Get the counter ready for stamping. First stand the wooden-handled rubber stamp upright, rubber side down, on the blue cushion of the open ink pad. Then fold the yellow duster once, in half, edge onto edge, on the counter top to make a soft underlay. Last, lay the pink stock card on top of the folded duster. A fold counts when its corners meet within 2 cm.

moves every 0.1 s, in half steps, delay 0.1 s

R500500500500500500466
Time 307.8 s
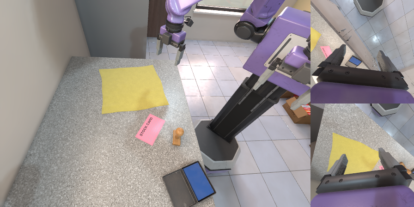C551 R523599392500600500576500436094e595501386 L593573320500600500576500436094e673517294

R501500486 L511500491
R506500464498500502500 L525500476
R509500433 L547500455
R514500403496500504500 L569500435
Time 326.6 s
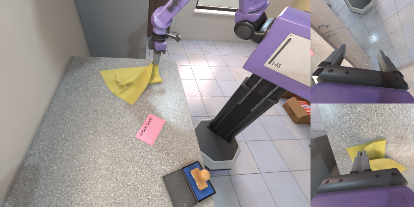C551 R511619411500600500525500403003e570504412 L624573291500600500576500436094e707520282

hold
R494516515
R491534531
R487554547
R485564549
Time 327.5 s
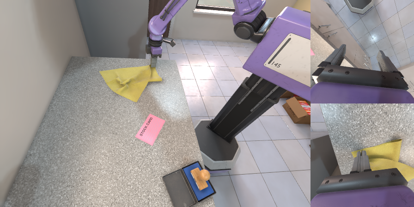C551 R508632420500600500525500403014e560511417 L623573291500600500576500436094e707520282

hold
R497496508
R498478502
R494456499
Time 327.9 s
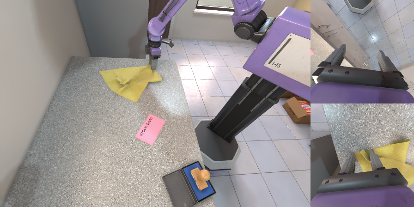C551 R508634423501600500525499403044e559513419 L624573291500600500576500436094e707520282

R482430500
R470416501
R462424502
R464444502
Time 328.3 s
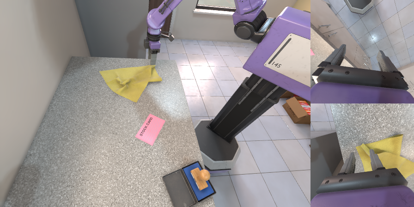C551 R504622423500600500525500403044e564508419 L624573291500600500576500436094e707520282

R476468501
hold
hold
hold
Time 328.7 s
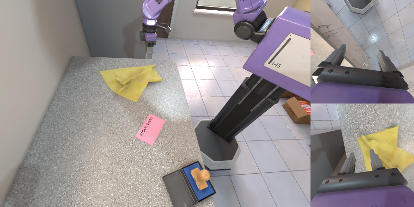C551 R500616423500600500525499403044e564507419 L623573291500600500576500436094e707520282

hold
hold
R494500477500488500497
R489500451500476500497
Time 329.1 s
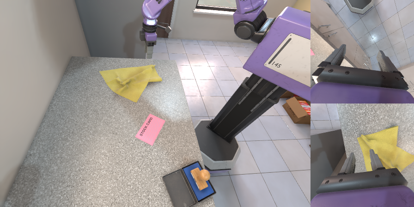C551 R500616423500600500526500403044e564508419 L624573291500600500576500436094e707520282

R483498414500462502500
R480498389502452502500
R475498373500444500500
R474498367500440500500
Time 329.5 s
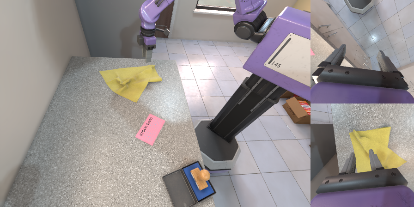C551 R497616408500600500547500412041e563509413 L624573291500600500576500436094e707520282

R474498365500440500500
R474498365500440500500
R474500365500440500500
R474504367498442500500
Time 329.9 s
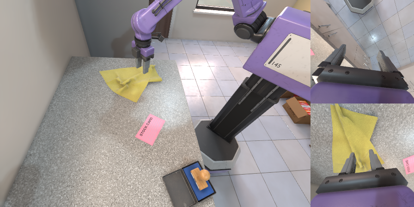C551 R493616385500600501575500434041e559515405 L624573291500600500576500436094e707520282

R475518375498452502500
R478534389498462502500
R484548422
R490552457498490500500
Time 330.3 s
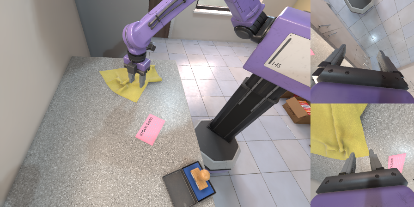C551 R489620363500600501591500458041e554525396 L624573291500600500576500436094e707520282

R496538485
hold
R500504502
hold
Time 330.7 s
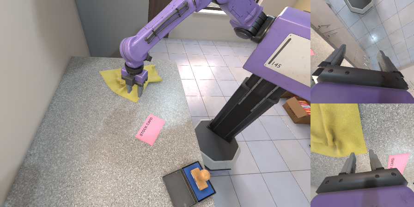C551 R488626360500600500592500460041e552528395 L624573291500600500576500436094e707520282

hold
R502516498
R504530496
R506544497
